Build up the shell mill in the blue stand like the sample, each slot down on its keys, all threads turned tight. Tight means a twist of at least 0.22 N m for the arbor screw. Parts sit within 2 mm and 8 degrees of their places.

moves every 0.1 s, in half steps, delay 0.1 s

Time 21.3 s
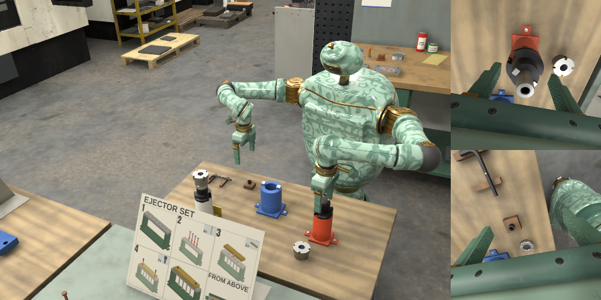C531 R508728617500600500554500584110e491682688 L568719522500600500440500420075e640671514

L501512502
hold
hold
L500498500500500500460
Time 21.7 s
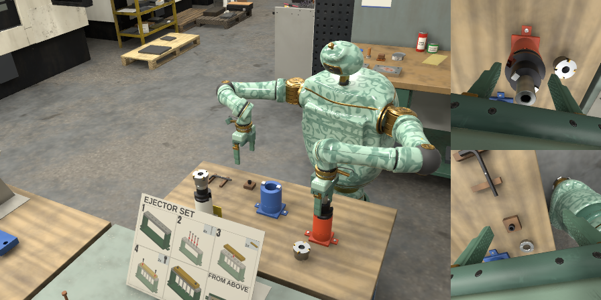C531 R508728618500600500554500584110e491682688 L568722522500600500440500420075e640673514

L500500500500500500460
L501500502500500500460
L500500500500500500460
L500498500
L500490500500502500500
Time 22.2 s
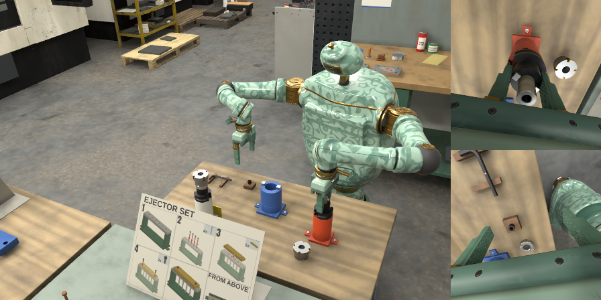C531 R508728618500600500554500584110e491682688 L568722522500600501440501420042e640673514

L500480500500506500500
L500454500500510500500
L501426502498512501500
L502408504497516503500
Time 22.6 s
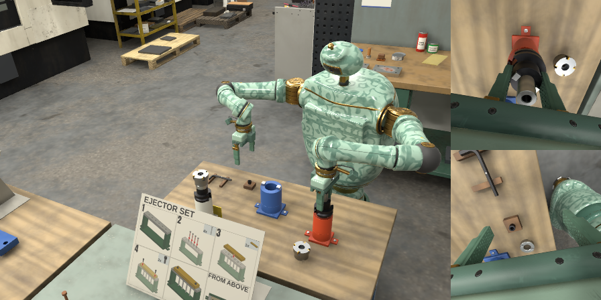C531 R508728617500600500554500584110e491682688 L568717522501600501436501423042e640671514

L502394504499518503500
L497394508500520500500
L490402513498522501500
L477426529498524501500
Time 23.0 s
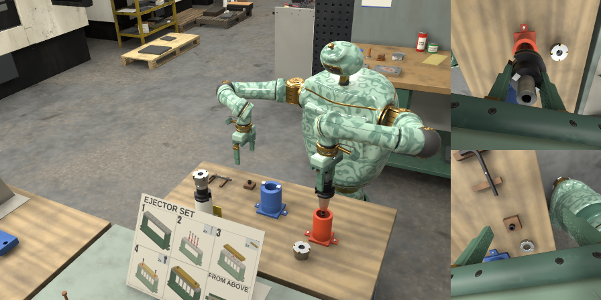C531 R508728617500600500554500584110e491682688 L568697522501600501426501433041e639660517

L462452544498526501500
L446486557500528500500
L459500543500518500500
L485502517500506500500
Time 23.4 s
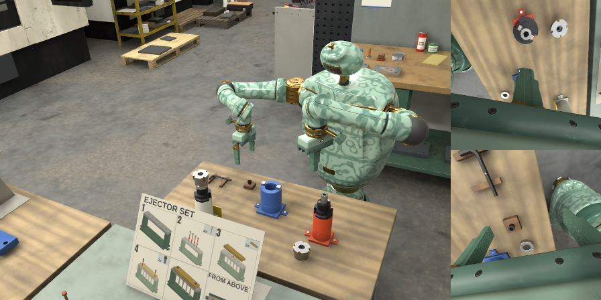C531 R508728617500600500554500584110e491682688 L559689532500600500414500449000e630652522

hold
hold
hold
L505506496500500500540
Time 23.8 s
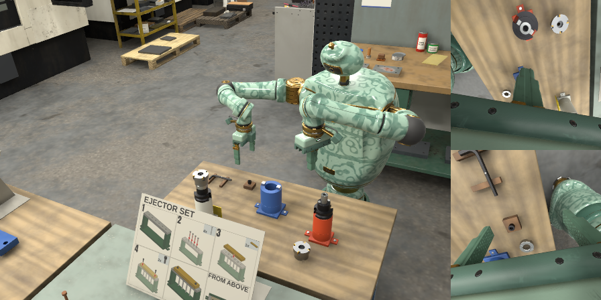C531 R508728617500600500554500584110e491682688 L558689533500600500414500449000e628652523

L513516490500500500540
L523534477500500500540
L532550467500500500536
L537556463
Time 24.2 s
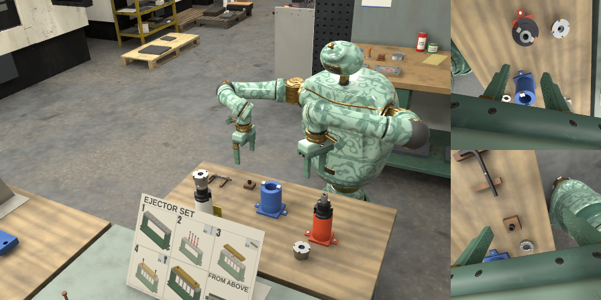C531 R508728618500600500554500584110e491682688 L561694529500600500414500449064e631654521

L536554466
L527540476
L517524484
L508510494
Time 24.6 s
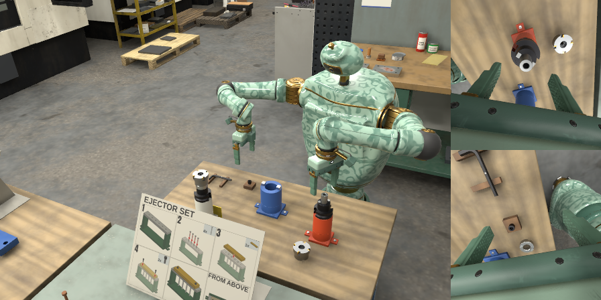C531 R508728617500600500554500584110e491682688 L568704523500600500414500449076e639661516

L504502498
hold
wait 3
L501504502
L501512502
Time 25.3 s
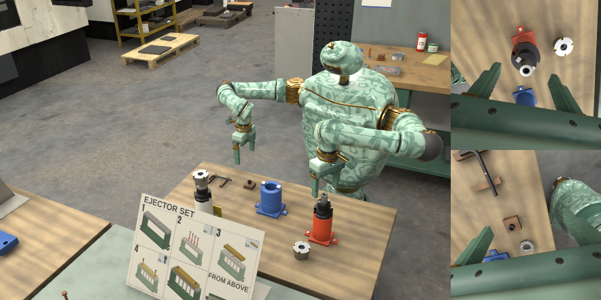C531 R508728617500600500554500584110e491682688 L568705522500600500414500449076e640662516

L500528500500502500500
L500538500
L500544500
L500546500498502501500
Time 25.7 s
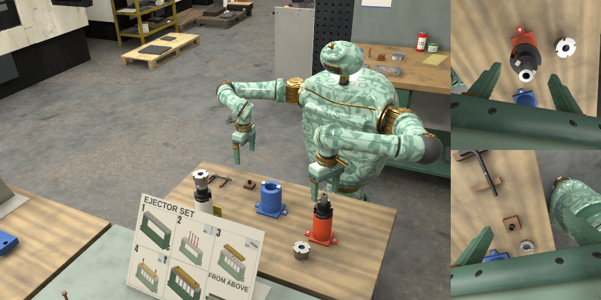C531 R508728617500600500554500584110e491682688 L568711522500600500413500450076e640665515

L500542500
L501534502
L501522502
L500512500
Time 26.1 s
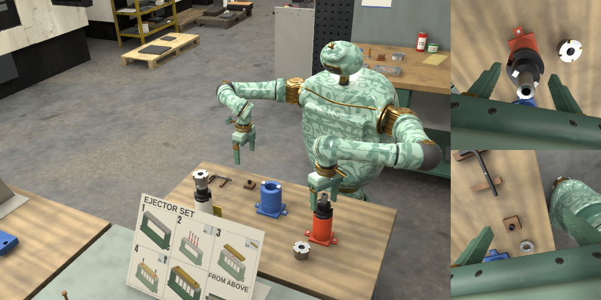C531 R508728617500600500554500584110e491682688 L568720522500600500413500451076e641670514

hold
L501502502
L501500502500500500460
L503498501500500500460
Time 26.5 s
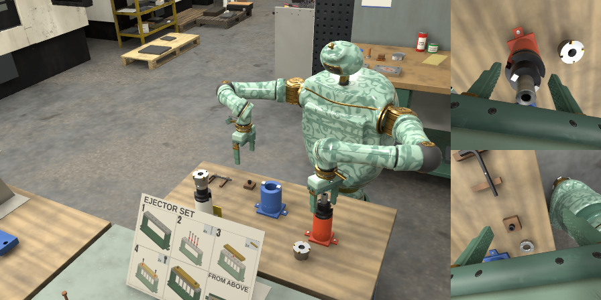C531 R508728617500600500554500584110e491682688 L568721522500600500413500450076e641671514

L502498499500500500460
L500498500500500500490
L500496500500500500490
L500488500500502500490
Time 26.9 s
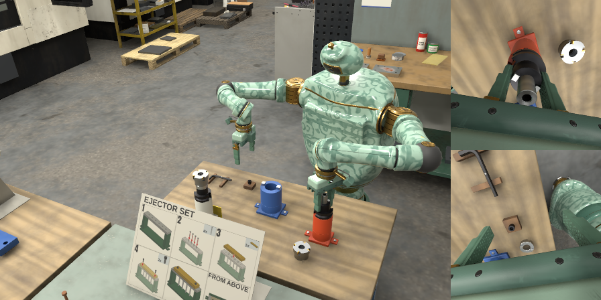C531 R508728618500600500554500584110e491682688 L568722522500600500413500450042e641671514

L500476500500504500500
L501450502500506500500
L502424504498510501500
L502406504499512503500
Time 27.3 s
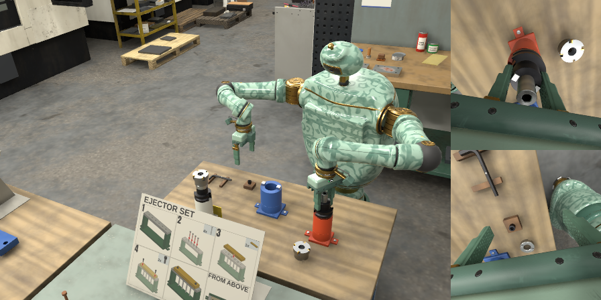C531 R508728617500600500554500584110e491682688 L568718522501600501412501453042e640669514

L500392504499514503500
L496394506499514503500
L491406515498514501500
L476428532498516501500
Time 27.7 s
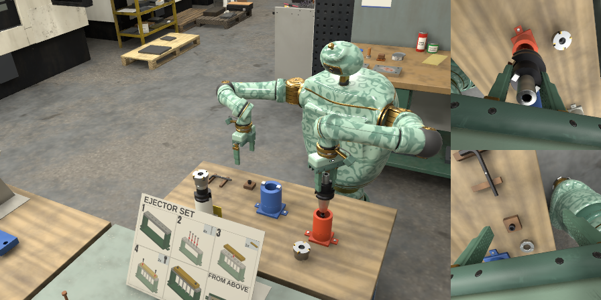C531 R508728617500600500554500584110e491682688 L568699522500600500408500462042e639658517

L459446547498520501500
L442466563500522500500
L430478577500522500500
L426486583498522501500
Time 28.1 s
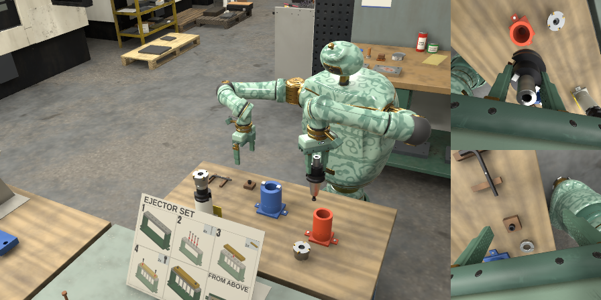C531 R508728617500600500554500584110e491682688 L560689531500600500403500475042e630651523

L427488585498522501500
L426488583500522500500
L426490583500522500500
L432496576498522501500
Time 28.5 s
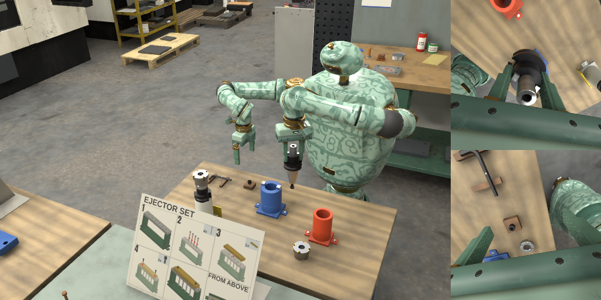C531 R508728617500600500554500584110e491682688 L544688548500600500400501491042e613649532

L443506565499520503500
L459524547499518503500
L475542528498516501500
L490558513500512500500
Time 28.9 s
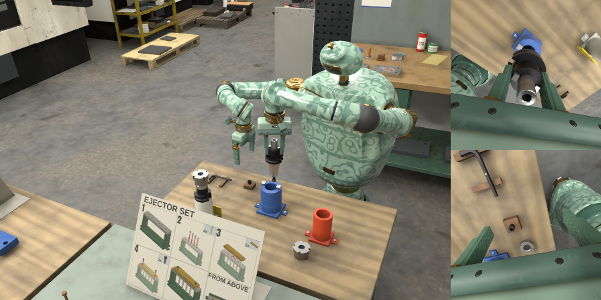C531 R508728618500600500554500584110e491682688 L531691562500600500400500506042e600650542

L499566503500510500500
L504562498500510500500
L504552498499508498500
L504532500499506498500
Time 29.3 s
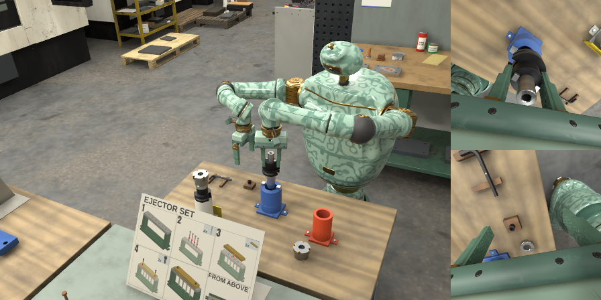C531 R508728617500600500554500584110e491682688 L529706564499600500401499515042e598659539

L503516501
L503500501
hold
hold
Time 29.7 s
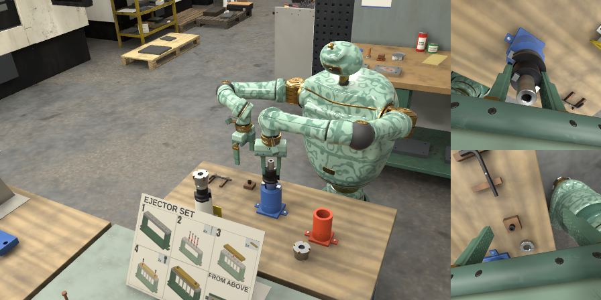C531 R508728617500600500554500584110e491682688 L529713564500600500402500518042e597662538

hold
hold
L505490502
L505488502
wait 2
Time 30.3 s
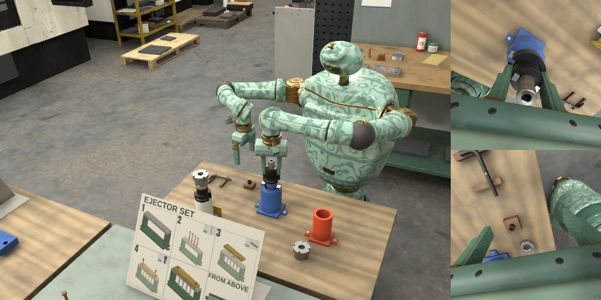C531 R508728617500600500554500584110e491682688 L530713564500600500402500518042e598662538

hold
L502494504
L502498506
L503504507499498503500
L503508507
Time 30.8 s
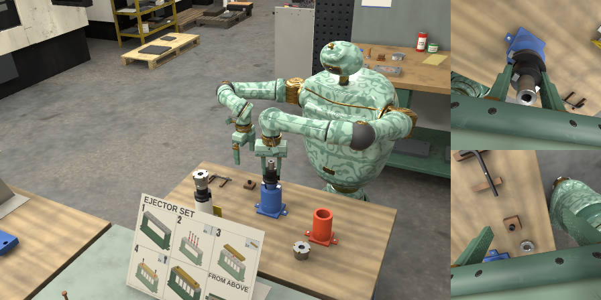C531 R508728617500600500554500584110e491682688 L529714564500600500402500517042e597663538

L504510505500498500500
L503510503
L501510502
L501508502
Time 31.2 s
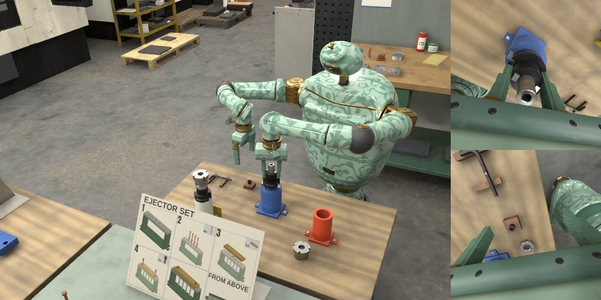C531 R508728617500600500554500584110e491682688 L530718565499600500401499516042e597665537

L503504501
L503502501
L503500501
L503496503
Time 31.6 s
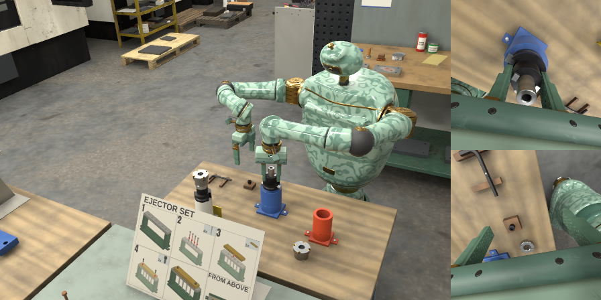C531 R508728617500600500554500584110e491682688 L529721565500600500401500516042e597667537

hold
L503492503
hold
hold
L503490501
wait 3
L503498501500500500518
hold
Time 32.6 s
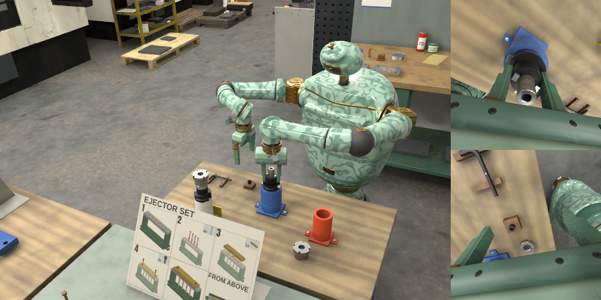C531 R508728617500600500554500584110e491682688 L530721565500600500401500516042e597668536

hold
L501500502
R504500498500496500460 L501498502
R508502494500488500500 L503490501498502501500
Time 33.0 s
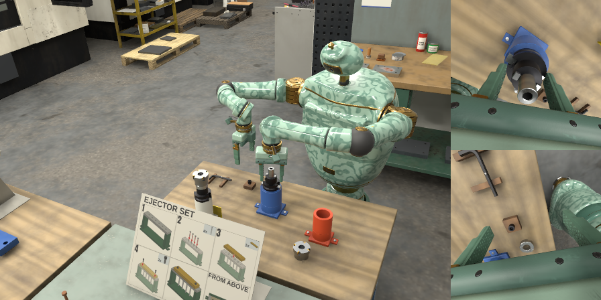C531 R508728618500600500554500584110e491682688 L530721565500600500401500516060e597668537

R517504484500474500500 L503476501498506501500
R530510472500456500500 L502456499500510500500
R540514462500436500500 L502436499502512499500
R550518453500422500500 L504422500500516500500
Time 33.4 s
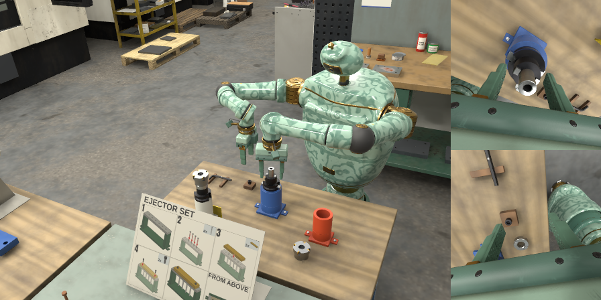C531 R511729614500600500537500593070e490682684 L530716565499600499402499520060e597664537

R554520447500412500500 L508422494500520500500
R558522446500410500500 L521438478500524500500
R556522446498412501500 L535462455500526500520
R551524451497418499500 L554488432499530498500
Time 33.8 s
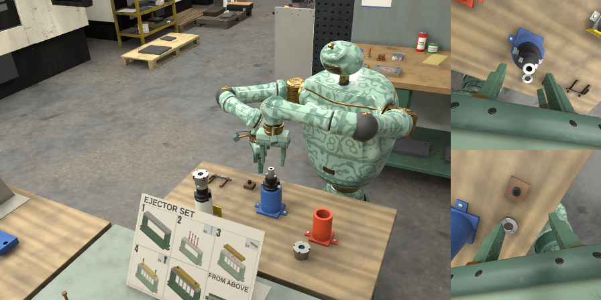C531 R522734604500600501476499597070e491682669 L532701563499600500406499534060e600655538

R543528458499430498500 L568506418499534498500
R531528470500450500500 L575518410499538498500
R520526481498468501500 L579524404499538498500
R510520494 L580526402499538498500
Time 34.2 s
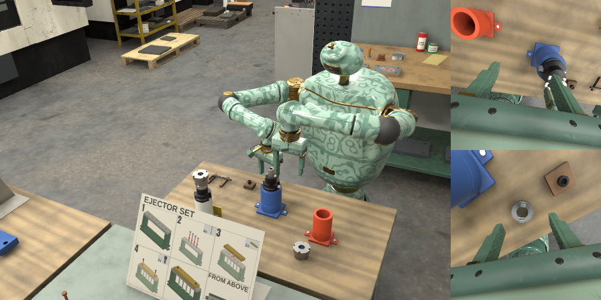C531 R531740595500600500431500573070e493682657 L544702546499600500417499556080e615654527

R504512498500496500500 L576524408499536498500
R501504502 L568520418499532498500
L555516434499526498500
L536510457499516498500
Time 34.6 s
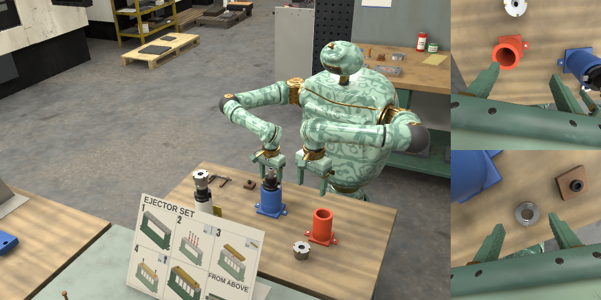C531 R533743593500600500426500568070e494684655 L560707526499600500435499576080e633657519

L520506476499508498500
R500500500 L509500490
L503500497500502500500
hold
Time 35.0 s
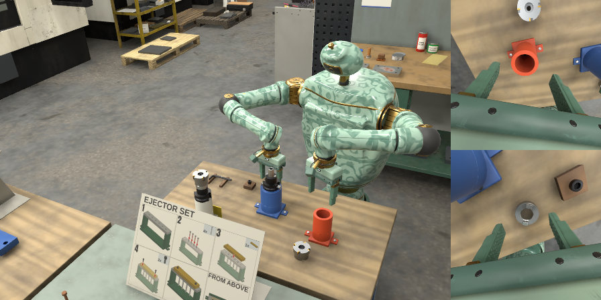C531 R533743593500600500426500568070e494684655 L565709520500600500441500581080e639658518

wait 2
R501498502
L499498503
R501496502
L498500501
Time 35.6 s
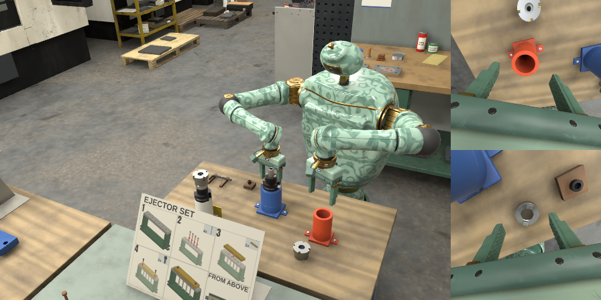C531 R533743593500600500426500568070e494684655 L565709519500600500442500581080e638658518

hold
hold
R501506502500498500500
R501516502498494501500
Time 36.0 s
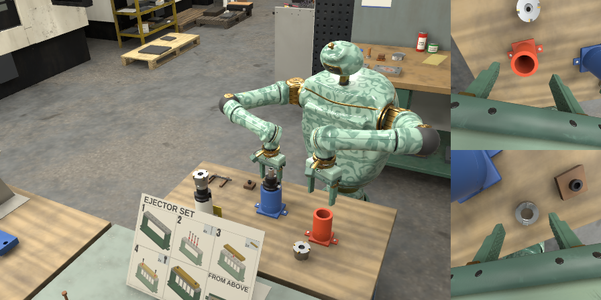C531 R533743594500600500426500568070e494684655 L565709519500600500442500581080e638658518

R498528501498492501500
R496536502500490500500
R497538503
R500534500500496500500
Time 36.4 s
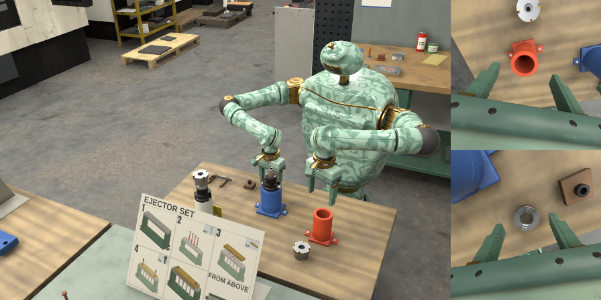C531 R532748594500600500423500564070e494687655 L565709519500600500442500581080e638658518

R501524502
R500514500498500501460
R500506500498500501460
R501502502500500500460 L501498502
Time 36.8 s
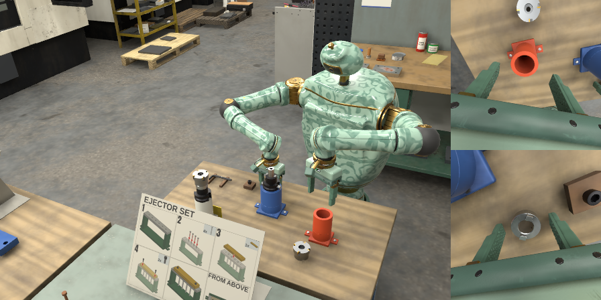C531 R532754594500600500422500562061e494690655 L565709519500600500442500581080e638658518

R501498502500500500490
R501498502500500500490 L500500500
R501488502500498500490 L493508494
R500474500500494500500 L485522485
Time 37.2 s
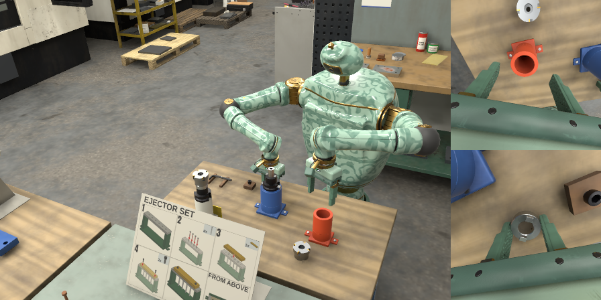C531 R532754594500600500422500562043e494690656 L565709519499600500442499581080e638658518

R502448499500488500500 L470546469
R502426499500484500500 L455566454499500498500
R500404500500480500500 L445580445
R500390500499476498500 L442586444
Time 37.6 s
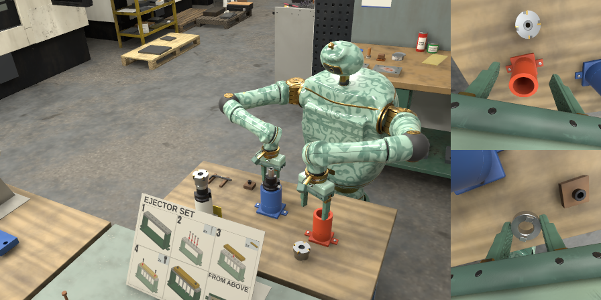C531 R532742594500600499416500554043e494684656 L557720512501600501442500581080e631663518

R502384499502474499500 L455580454
R502386495502472499500 L469566467
R500394478500470500500 L484542483
R498408460500470500500 L495524493
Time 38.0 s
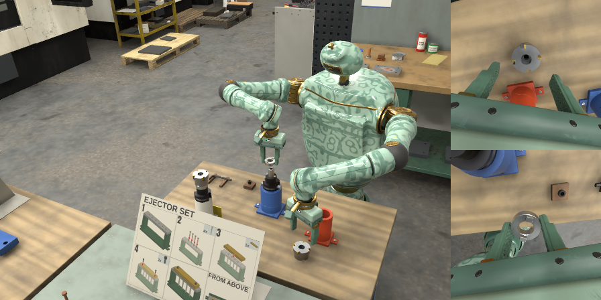C531 R532718593500600499407501537043e495669656 L548736503501600501442500581080e619673520

R496424432500468500500
R494440412500468500500 L502502499498500501500
R493458405500470500500
R493474410498474501500
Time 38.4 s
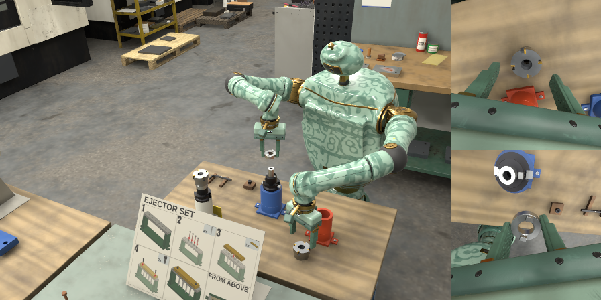C531 R531703578501600501401501514043e502657647 L548738503500600500442500581080e618675520

R495490431496480502500
R496502454496486502500
R497510477498492501500
R499512492
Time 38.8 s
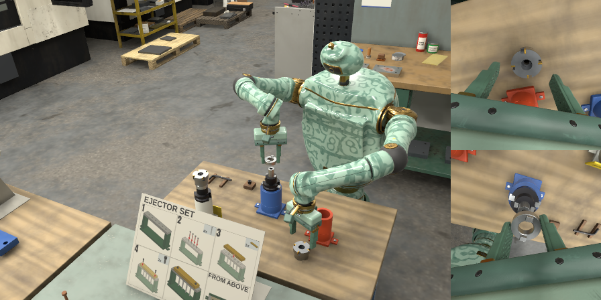C531 R530702564501600500400501501043e510654635 L548738503500600500442500581080e618675520

hold
hold
hold
R501500502
R502502499501502502500
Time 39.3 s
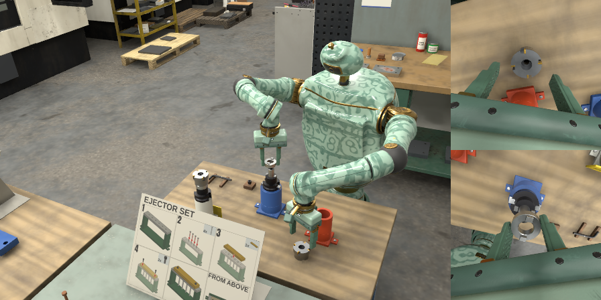C531 R530703564501600500400501500043e510655634 L548738503500600500442500581080e618675520

R503504497
R505506496
R503508497
R502508499500502500500
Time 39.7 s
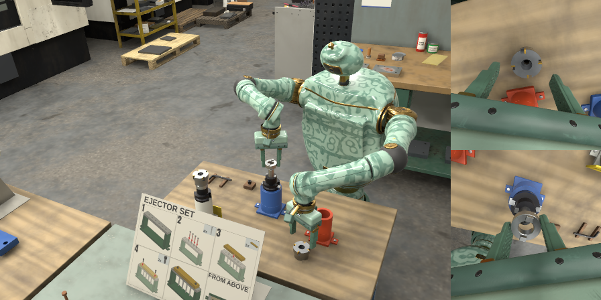C531 R530704563500600500400500501043e511656633 L548738503500600500442500581080e618675520

R502508499
R503510501
R501510502
R501510502
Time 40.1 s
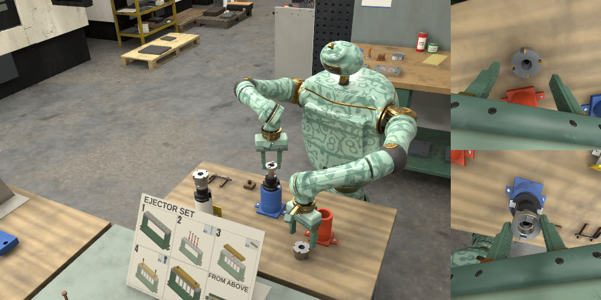C531 R530706562500600500400500502043e511657633 L548738503500600500442500581080e618675520

R501508502
R501508502
R501510502
R501510502
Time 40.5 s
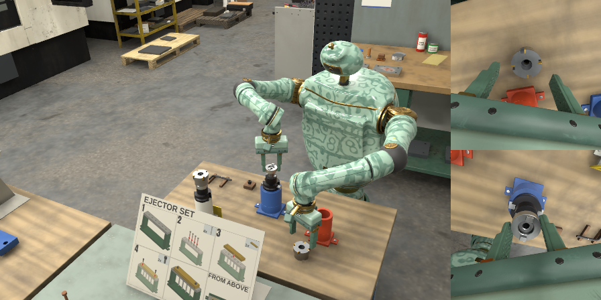C531 R530709562500600500400500502043e510659632 L548738503500600500442500581080e618675520

R501508502
R501508502
R501510502
R501510502
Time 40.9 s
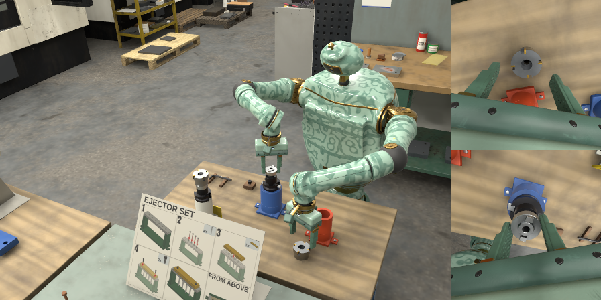C531 R530711562500600500400500502043e510660632 L548738503500600500442500581080e618675520

R501508502
R502508504
R502508504
R501508502
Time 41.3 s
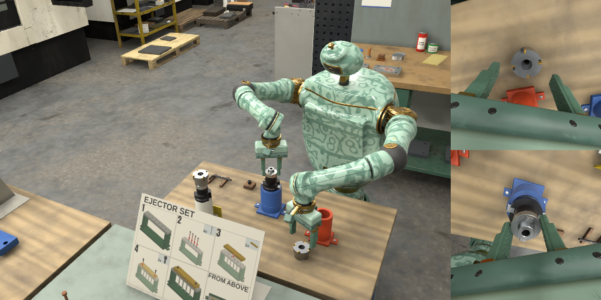C531 R530713562500600500400500502043e509661632 L548738503500600500442500581080e618675520

R501498502500500500500
hold
hold
hold
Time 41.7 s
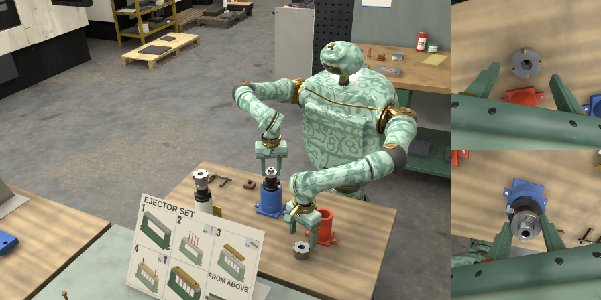C531 R530713562500600499400500502043e509661633 L548738503500600500442500581080e618675520

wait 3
R502498504
R502498504503498501500
R502500504
R503504503
R503506503
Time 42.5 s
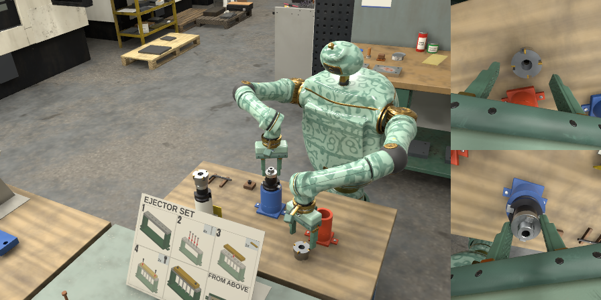C531 R530713562499600500400499501043e509661632 L548738503500600500442500581080e618675520

R502506504
hold
hold
R501498502
hold
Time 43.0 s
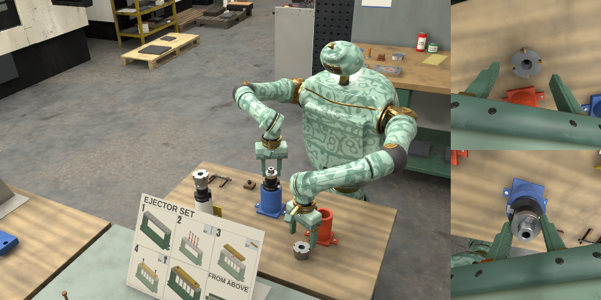C531 R530714562499600500400499501043e509662632 L548738503500600500442500581080e618675520

R501498502500500500500
hold
hold
hold
R503498503 L501506502
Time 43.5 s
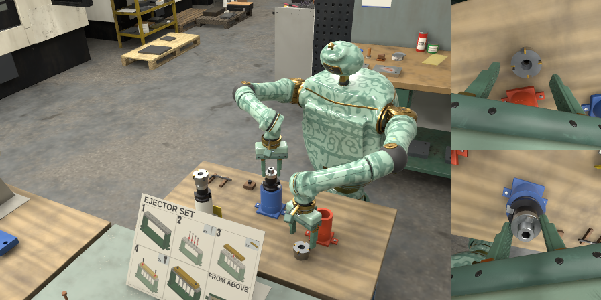C531 R530714562500600500400500501043e509661632 L548738503500600500442500581080e618675520

L500516500
L500530500500502500500
L500538500500504500500
L499540503
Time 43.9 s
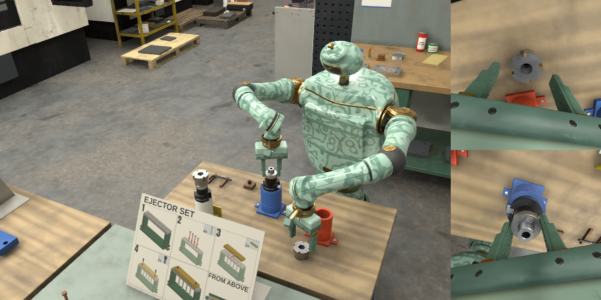C531 R530714562499600500400499501043e509661632 L548743503500600500442500582080e618677520

L499536503
L501526502
R502498504502500499518 L503516501498500501460
L501506502500500500460
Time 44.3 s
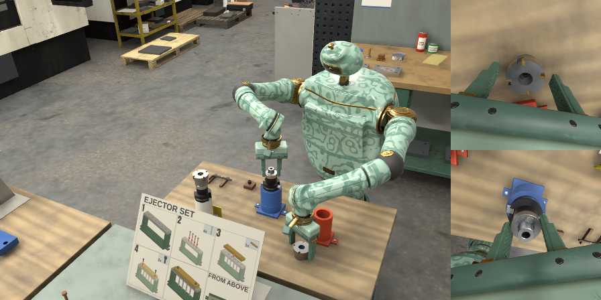C531 R530714562499600500400499501043e509661632 L548750503500600500443500582077e617681521

L501500502500500500460
L501500502501500502490
L501500502501500502490
L501500502500500500490
